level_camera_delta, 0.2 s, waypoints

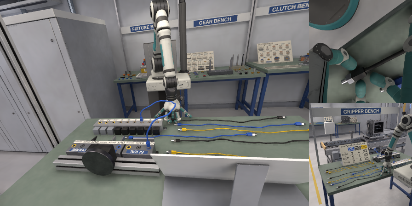R 65 472 757, 0 100 0, -15 0 -99, 31, tips 0 -23 133, 109 -35 133, 14 19 133, -13 19 133, -112 -37 130. Base. Camera 473, -4 41 91, 99 11 0

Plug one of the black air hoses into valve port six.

R499501500500500500499t500500500i504499496m500499500r500500500l499499499 B500500500
